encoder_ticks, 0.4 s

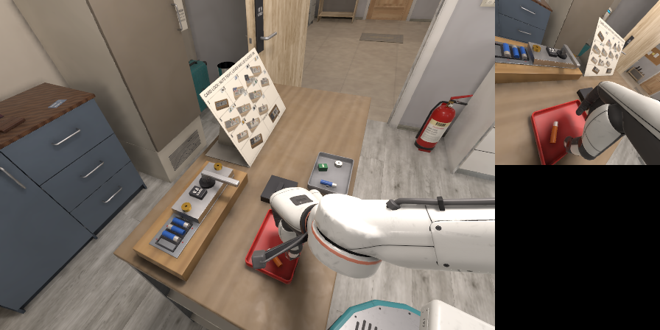R joints -10 -7 127 -58 53 70, 538 -16 62, 2 0 -100, 70 -72 1, 38, tips 22 26 177, 21 108 178, 9 62 105, -14 58 89, -30 56 81. Torso joints 385. Base. Camera 444 241 581, 41 -58 -70, -85 -53 -7
1934,1967,3491,1383,2656,2840,38,22,26,177,21,108,178,9,62,105,-14,58,89,-30,56,81,385,0,0,2048

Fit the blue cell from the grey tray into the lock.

1947,2009,3439,1338,2801,2929,37,22,26,177,21,108,178,9,62,105,-14,58,93,-30,56,84,385,0,0,2048
